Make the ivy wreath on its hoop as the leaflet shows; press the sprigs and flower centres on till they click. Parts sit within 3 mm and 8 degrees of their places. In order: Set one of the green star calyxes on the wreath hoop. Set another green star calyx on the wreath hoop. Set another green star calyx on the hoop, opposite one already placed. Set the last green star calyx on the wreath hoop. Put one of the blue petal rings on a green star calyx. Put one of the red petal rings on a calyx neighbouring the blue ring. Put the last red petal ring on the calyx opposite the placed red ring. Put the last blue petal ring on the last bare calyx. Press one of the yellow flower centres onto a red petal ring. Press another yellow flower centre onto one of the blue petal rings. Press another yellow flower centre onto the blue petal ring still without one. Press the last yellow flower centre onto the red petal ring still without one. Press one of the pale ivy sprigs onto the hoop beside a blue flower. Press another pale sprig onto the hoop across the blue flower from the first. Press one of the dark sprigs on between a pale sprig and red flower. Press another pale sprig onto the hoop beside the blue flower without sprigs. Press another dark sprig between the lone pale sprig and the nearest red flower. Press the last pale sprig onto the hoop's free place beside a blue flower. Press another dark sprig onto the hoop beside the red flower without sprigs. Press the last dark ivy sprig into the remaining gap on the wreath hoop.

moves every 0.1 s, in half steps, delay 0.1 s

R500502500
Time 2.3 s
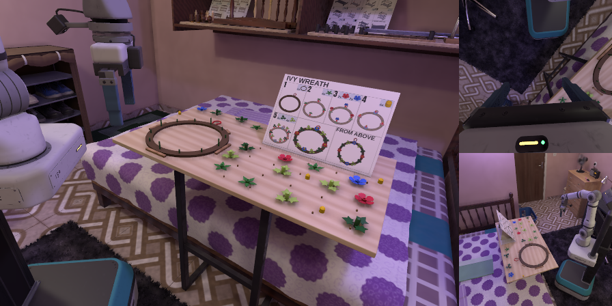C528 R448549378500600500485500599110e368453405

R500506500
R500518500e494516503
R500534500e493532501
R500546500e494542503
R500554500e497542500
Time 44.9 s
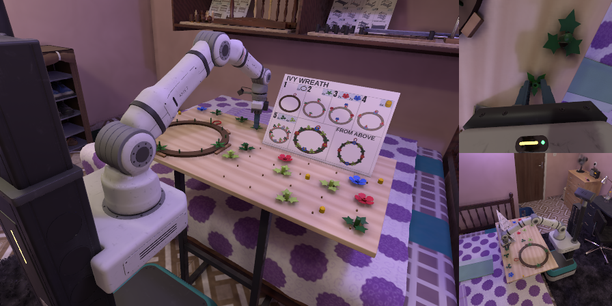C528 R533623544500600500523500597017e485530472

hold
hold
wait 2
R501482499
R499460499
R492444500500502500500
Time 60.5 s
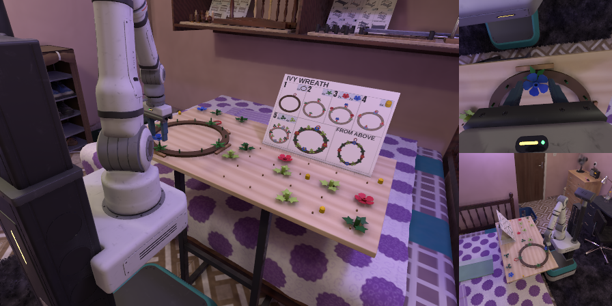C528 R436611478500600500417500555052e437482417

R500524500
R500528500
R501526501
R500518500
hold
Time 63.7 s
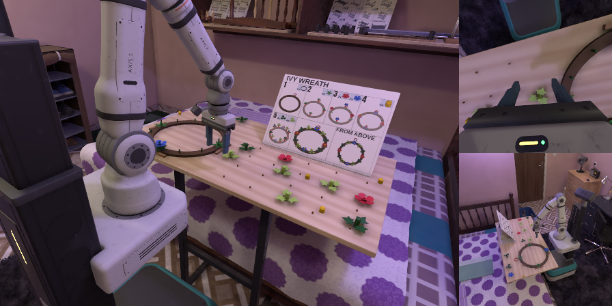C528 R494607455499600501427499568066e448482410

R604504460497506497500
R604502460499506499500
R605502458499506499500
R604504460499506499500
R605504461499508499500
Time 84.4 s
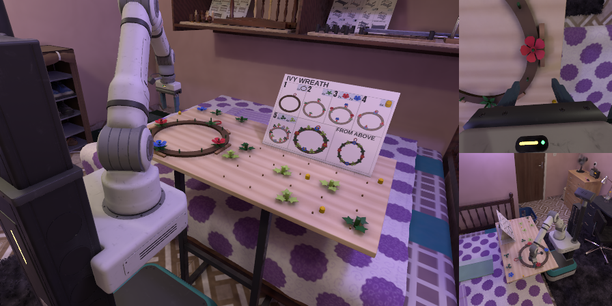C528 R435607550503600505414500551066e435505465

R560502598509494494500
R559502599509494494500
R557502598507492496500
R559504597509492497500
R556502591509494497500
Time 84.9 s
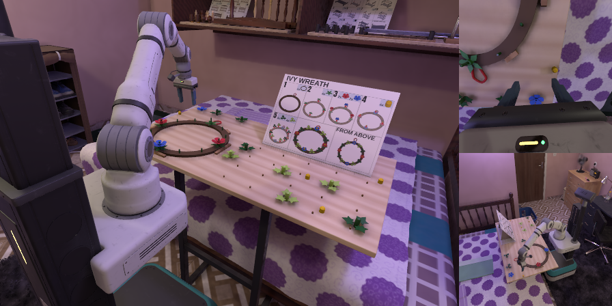C528 R450607576506599512411500545066e442522481

R549502581509494497500
R538512564509492494500
R528520548509492494500
R517522531
R508520517504496499500
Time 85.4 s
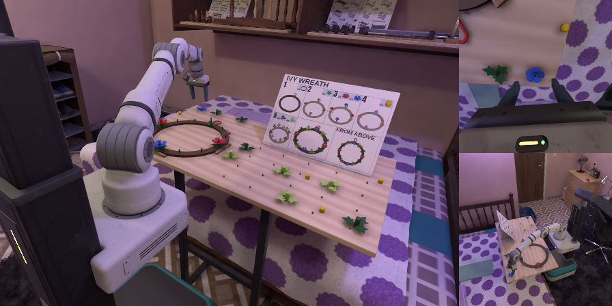C528 R462609596509598519408501539066e447544493

R503514506
R500506500503500500500
hold
hold
hold
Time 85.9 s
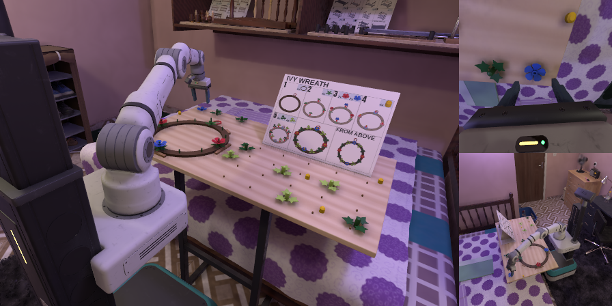C528 R463612598509597521407500538066e448547494

R499518499
R497536497
R497546497
R500542497
R500530497
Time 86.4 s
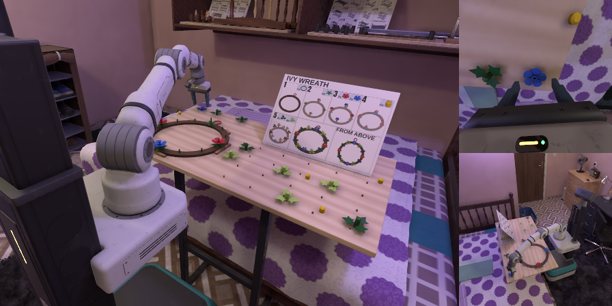C528 R463618598509597521407500538066e448547494

R500518500
R500508500
hold
R499502499500500500482
hold
hold
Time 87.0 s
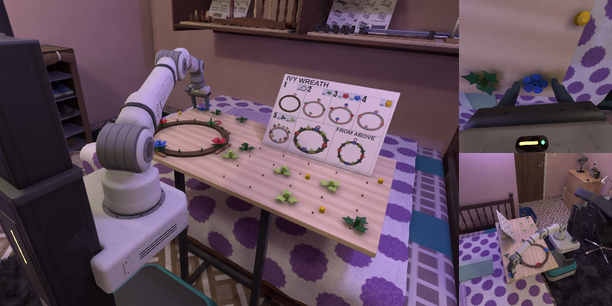C528 R463623598509597521407500538066e448548494

R501502499
hold
hold
hold
hold
hold
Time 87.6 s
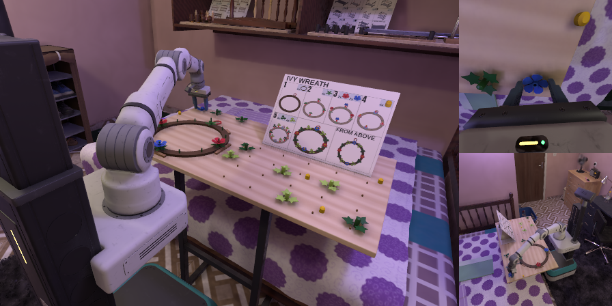C528 R463623598509597521407500538052e448548494

R500502500500500500494
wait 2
R499480499
R500458497
R501438490500496500500
R506436483500492500500
R512446463500488500500
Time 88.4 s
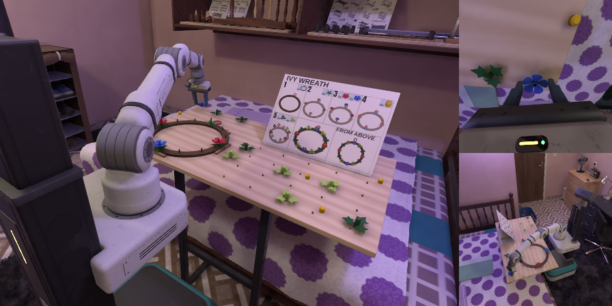C528 R463615597509597521407500537052e448544493

R516464442500484500500
R522480422500482500500
R528494408497482500500
R531502400497482500500
R531504397500482500500
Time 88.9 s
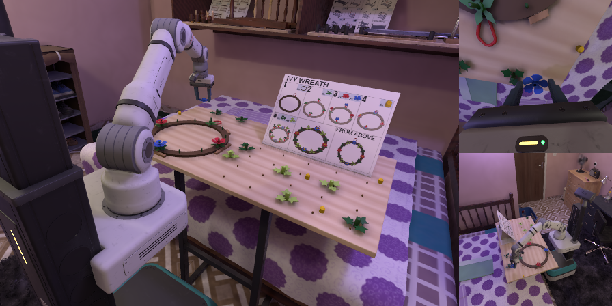C528 R468605580505597522403500523052e451521479

R532502396500482500500
R531504400497484500500
R526506413497484500500
R523510427497482500500
R516512445500484500500
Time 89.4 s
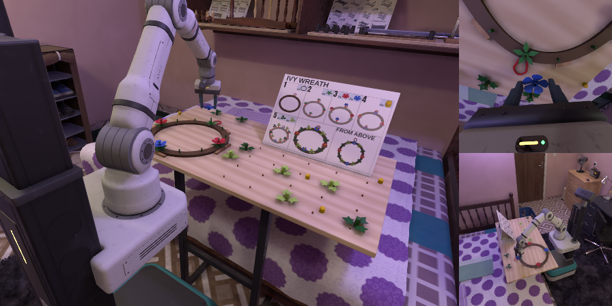C528 R477606554502597523400500506052e454504462

R510514465500488500500
R504512482500492500500
R503510492
hold
R500504500
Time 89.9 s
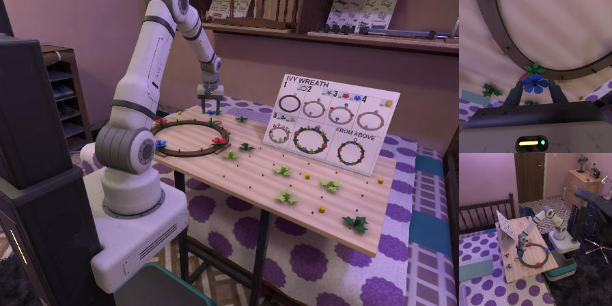C528 R479608545499597523400500496052e456501457

hold
R500502500500498500500
R500502500
hold
R500504500
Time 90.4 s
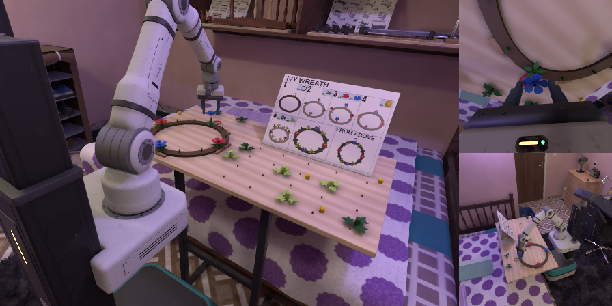C528 R480608545499597523400500496052e456501457

R500510500
R500516500
R500520500
R501520499
R500522500
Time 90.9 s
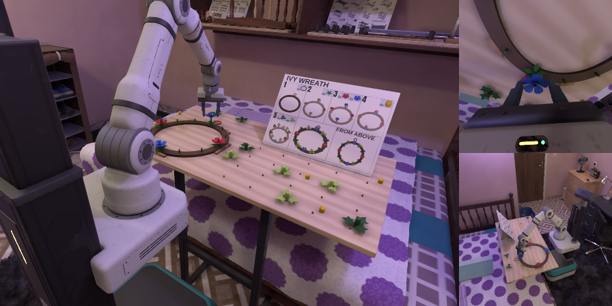C528 R480612545499597523400500496052e456502458

R500526500
R500526500
R500518500
R500510500
hold
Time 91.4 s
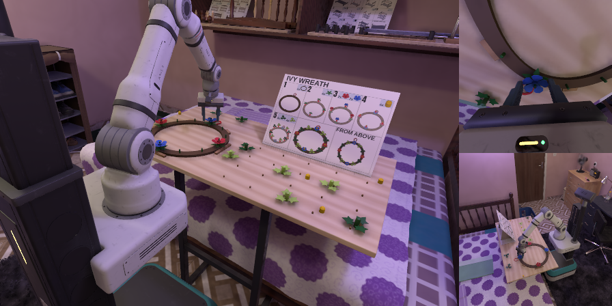C528 R480617545499597523400500496052e457504461

R500504500
hold
R500504500500500500512
hold
hold
hold
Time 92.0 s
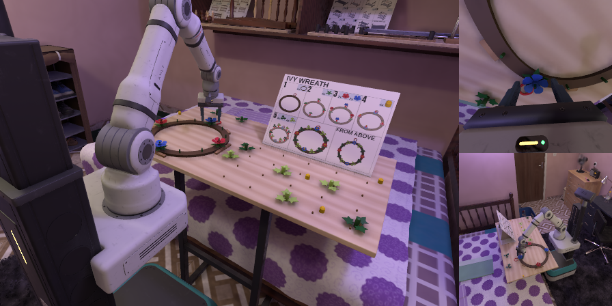C528 R480617545499597523400500496064e457504461

R500498500
R500480500
R500460497
R504454493499504499500
R513464485497506500464
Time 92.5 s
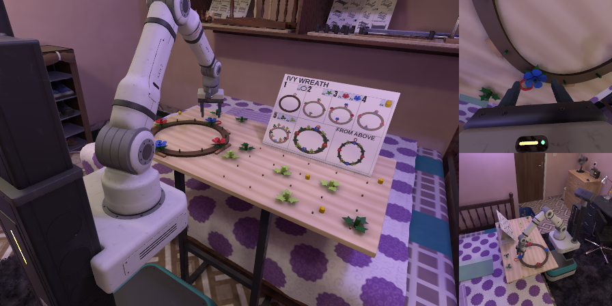C528 R480611544499597523400500496064e457502459

R526482469496508501500
R540496452496512501500
R554502435494512500500
R564504426494512500500
R570504417494512500500
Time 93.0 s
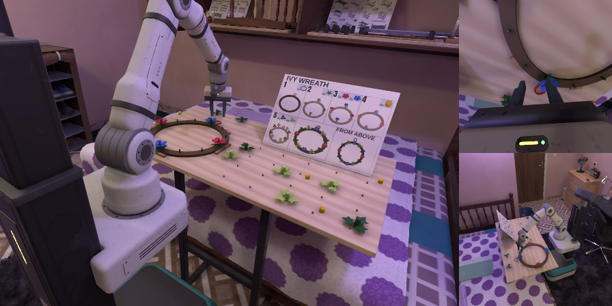C528 R490607532501598519400500505036e459498452

R573504414494512500500
R574502413494512500500
R574504413494512500500
R573504414494512500500
R571504413494514500500
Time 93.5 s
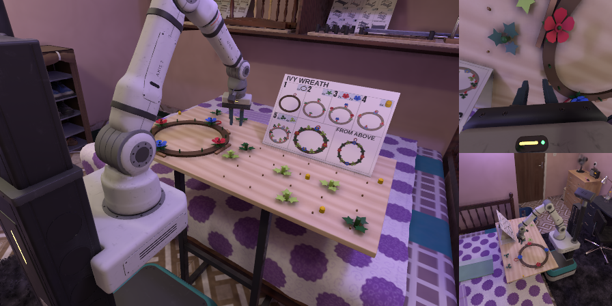C528 R510607509502599515401500517028e465494441

R573504414494514500500
R574504413494512500500
R574504413494512500500
R573502414494512500500
R573502414496512501500
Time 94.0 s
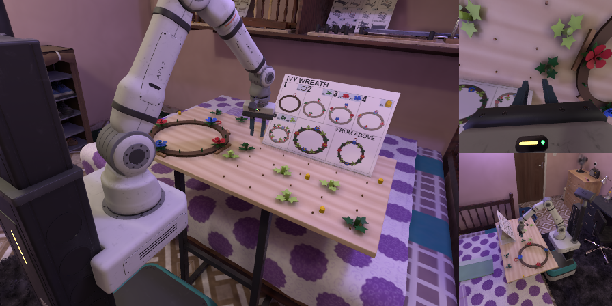C528 R530608485503599510404500529028e472493432

R573504414496512501500
R574504413494512500500
R573502414494512500500
R573502414494512500500
R573504414493514501500
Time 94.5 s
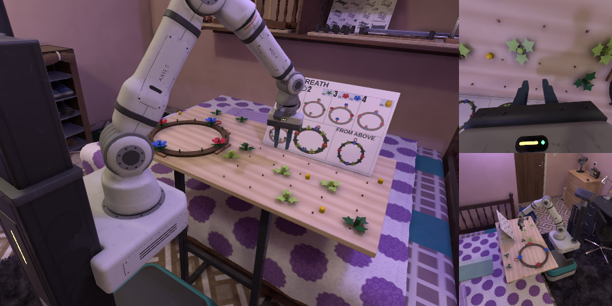C528 R550608462502600506408500539028e481495424

R567502420494514503500
R560504430496512501500
R549510444496512501500
R534518458496512501500
R520520475496508501500
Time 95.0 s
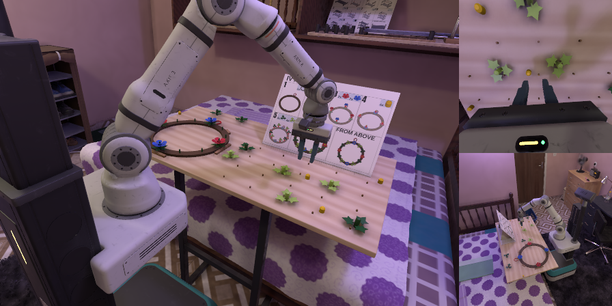C528 R566609443500600502413500550028e491499418

R510518487497506500500
R504512496
R501508499
hold
hold
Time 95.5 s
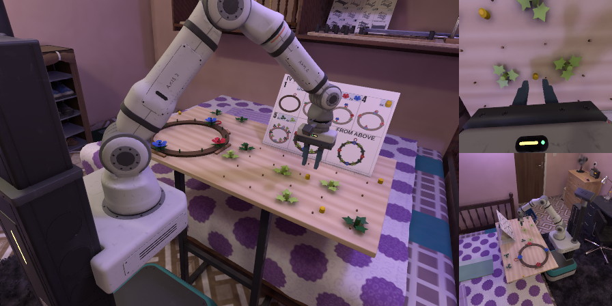C528 R568612441500600500415500553028e495501418

hold
R500518500
R500536500
R500546500
R500542500
R500530500
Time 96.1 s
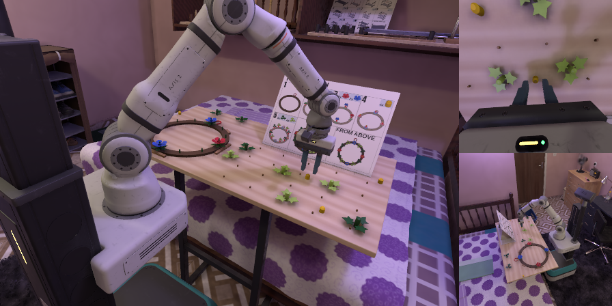C528 R568618441500600500415500553028e498503418

R501518501
R500510500
hold
hold
R500502500500500500479
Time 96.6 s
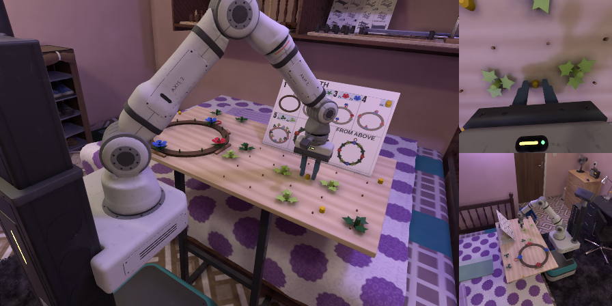C528 R568623441500600500415500553028e500505419

hold
hold
hold
hold
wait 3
R500480500
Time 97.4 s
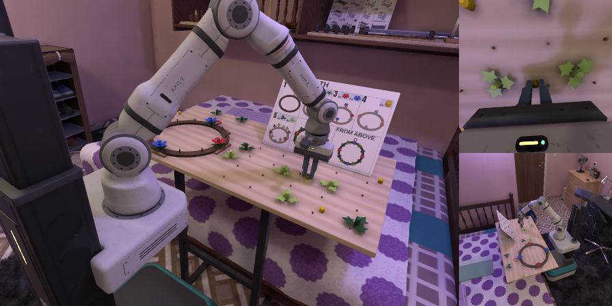C528 R568623441500600500415500553013e500505419

R499458501
R491444503
R483440508
R467450521
R450464532
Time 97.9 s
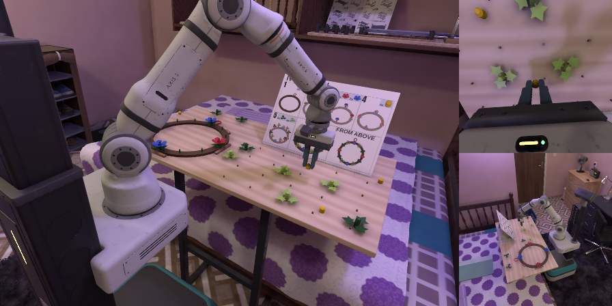C528 R567611442500600500415500553013e493500418

R433484543
R420496550
R413502554
R408502557
R408502557
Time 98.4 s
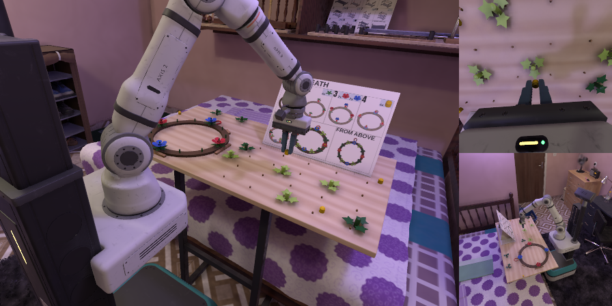C528 R548606453501600500415501553013e480493421

R409504559
R409504559
R408502557
R408502557
R409502559
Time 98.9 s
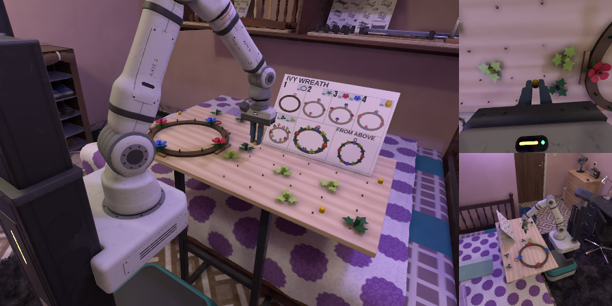C528 R523606469501600499415501553013e467489424

R412502559
R415502556
R423504550
R435508542
R453510529
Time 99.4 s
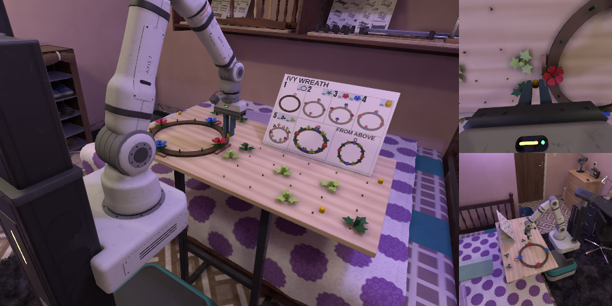C528 R499606484501600499415501553013e457487428

R469510520
R484510513
R494508506
R499506501
hold
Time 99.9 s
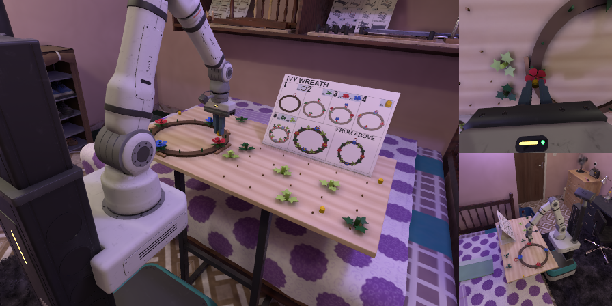C528 R491608489500600500415500553013e456488430

hold
hold
R500510500
R500518500
R501520501
R501518501
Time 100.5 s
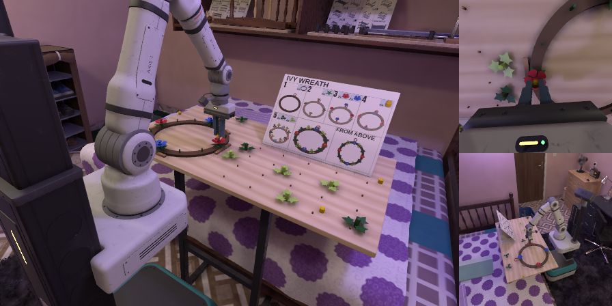C528 R491611489500600500415500553013e456488432

R500518500
R500520500
R499522499
R500516500
R500510500
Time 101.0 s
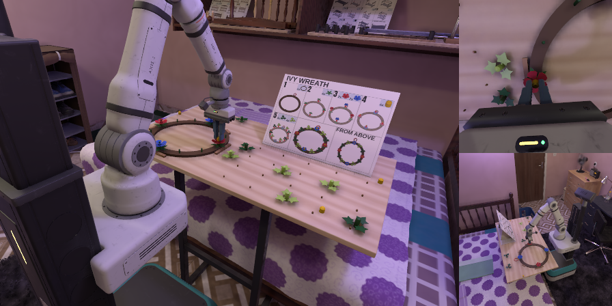C528 R491614489501600500415500553013e458489434

R500502500
hold
hold
R500502500500500500514
hold
hold
